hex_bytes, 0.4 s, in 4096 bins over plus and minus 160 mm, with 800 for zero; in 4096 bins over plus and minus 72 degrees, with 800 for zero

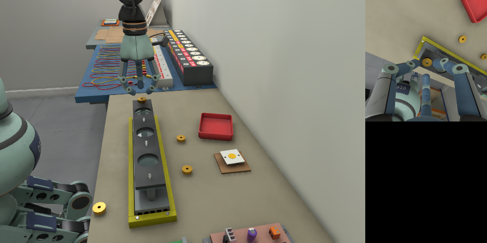R -115 283 640, 1 100 0, 16 0 -99, 33, tips 0 -24 147, 21 12 147, -21 12 147. Base. Camera 414, 1 52 85, 100 -1 0

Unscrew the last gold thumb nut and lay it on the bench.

7FF7FE81A7FC800D5BC31800800800800800800800800800800800800
